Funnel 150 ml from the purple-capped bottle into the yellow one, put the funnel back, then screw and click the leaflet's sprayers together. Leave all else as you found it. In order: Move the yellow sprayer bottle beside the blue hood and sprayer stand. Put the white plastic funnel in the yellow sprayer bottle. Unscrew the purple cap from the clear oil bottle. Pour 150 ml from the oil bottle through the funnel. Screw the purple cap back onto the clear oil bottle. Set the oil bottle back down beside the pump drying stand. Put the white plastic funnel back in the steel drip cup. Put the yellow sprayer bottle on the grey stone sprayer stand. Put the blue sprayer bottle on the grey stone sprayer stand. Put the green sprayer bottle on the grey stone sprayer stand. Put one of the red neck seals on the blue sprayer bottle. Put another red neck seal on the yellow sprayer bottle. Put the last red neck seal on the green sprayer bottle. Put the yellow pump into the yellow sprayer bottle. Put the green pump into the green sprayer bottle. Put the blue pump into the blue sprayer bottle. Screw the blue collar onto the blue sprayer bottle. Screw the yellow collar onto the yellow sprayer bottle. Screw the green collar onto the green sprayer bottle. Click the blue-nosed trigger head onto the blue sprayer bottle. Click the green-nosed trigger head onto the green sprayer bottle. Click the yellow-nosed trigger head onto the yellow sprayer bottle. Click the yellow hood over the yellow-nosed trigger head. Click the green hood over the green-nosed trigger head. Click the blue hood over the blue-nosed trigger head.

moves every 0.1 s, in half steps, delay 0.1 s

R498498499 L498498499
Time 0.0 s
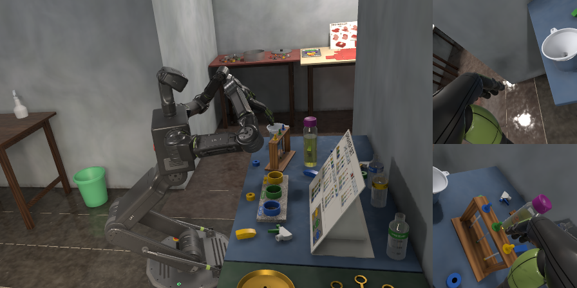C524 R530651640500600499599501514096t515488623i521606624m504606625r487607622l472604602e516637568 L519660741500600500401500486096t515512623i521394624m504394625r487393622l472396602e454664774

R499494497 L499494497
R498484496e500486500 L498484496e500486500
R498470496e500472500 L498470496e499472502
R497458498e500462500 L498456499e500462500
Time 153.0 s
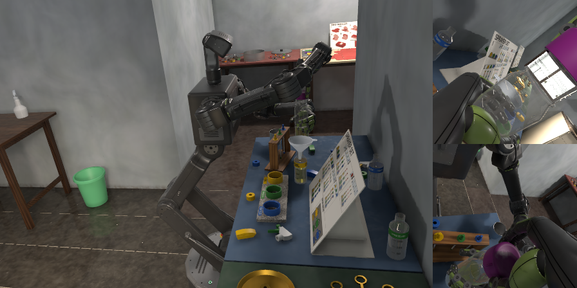C524 R579621638499600499446501584047t515515624i524576625m507578625r490543556l478542551e551588562 L573650630421505439439497579024t513486622i523440627m506453624r488444621l473426609e544667730

hold
L497498501
hold
Lt504462491i496529489m499507497l501502500
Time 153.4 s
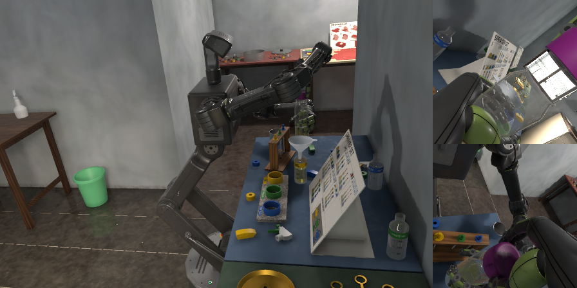C524 R579621638499600499446501584047t515515624i524576625m507578625r490543556l478542551e551588562 L573650630421504439439498579024t514486623i523440627m506453624r488444621l473426609e544667730

hold
R498496496
R496488495 Lt505463492
R495480497 Lt504465493i497530489m501506497
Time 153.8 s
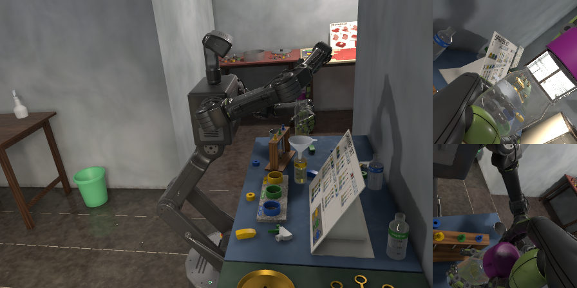C524 R580620638499600498446501584047t515515624i524576625m507578625r490543556l478542551e551588562 L573650630421504439439498579026t514486623i522438627m504452624r488445620l473427609e544667730

R495474497503500499500t505543486 Lt504466493
R497472498 Lt504466494i497529490r500501500
R498474496 Lt504467494l499500500
R495480497
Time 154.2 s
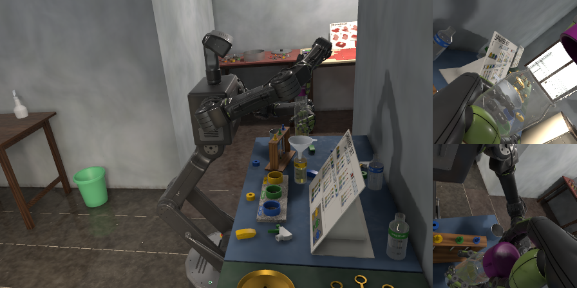C524 R579615637499600500446500584047t515515624i524576625m507578625r490543556l478542551e551587562 L573650630421504439439497579027t514487623i523437628m504453624r488445621l473427609e544667730

hold
R497496498
Lt503468495m500504498
Lt503469495i497530490
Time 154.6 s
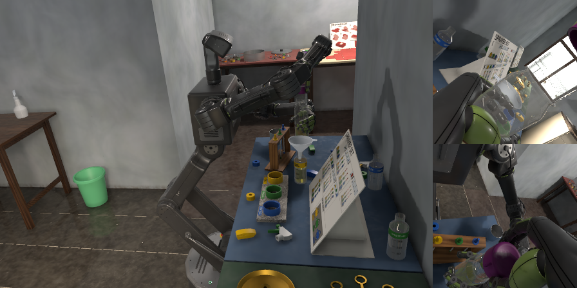C524 R579614637499600500446500584047t515515624i524576625m507578625r490543556l478542551e550586563 L573650630421504439439497579028t514487623i522436628m504453624r488445621l473427609e544667730

R497500501497500501500
R498502506485500504500
R501504513474500509500 Li492530489
R503506517470500511500e505486578 Lt505467494i491531488m501505497
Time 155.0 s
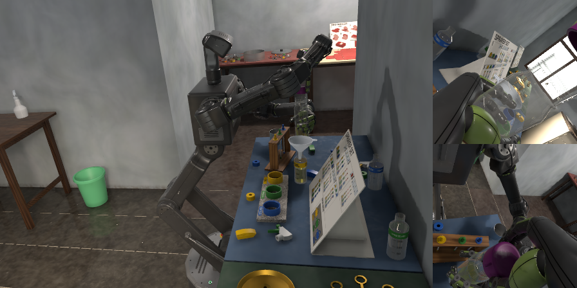C524 R580614638497600492446505584047t515515624i524576625m507578625r490543556l478542551e551585566 L573650630421504439439497579028t514487623i528437628m504452624r488444621l473425609e544667730

R503506514473500511500e502490574
R498502506484500506500 Lt505464493i494530489m501506497r500503499l500502500
Lt505461491i495531488m501506497
Lt505460490i495532487l500502500
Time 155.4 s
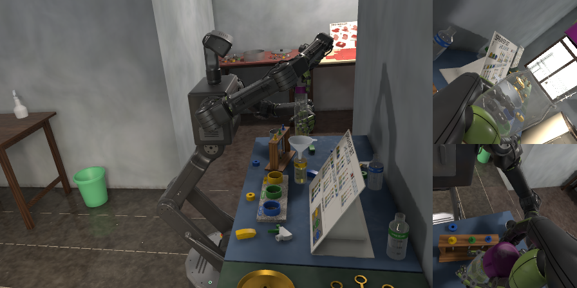C524 R580615640491597477446515583047t515515624i524576625m507578625r490543556l478542551e551583579 L573650630421504439439497579027t514487623i523437628m504453624r487444621l473426609e544667730

Lt505461491
R498500499 Lt504464492i497533487m499505498
R497504501
R497508501
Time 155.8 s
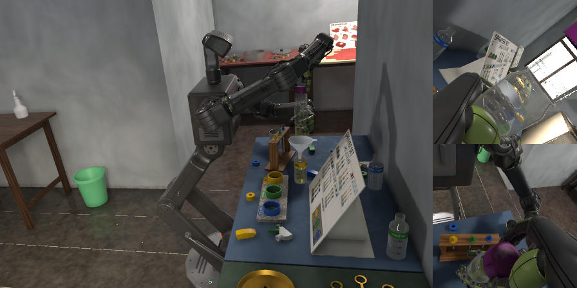C524 R580616640491597477446515583047t515515624i524576625m507578625r490543556l478542551e551583579 L573650630421504439439497579025t514486623i521439627m504453624r487445621l472427609e544667730

R497510498
R495510497
R495506494 Lt504465493i499529489l500501500
R494500491
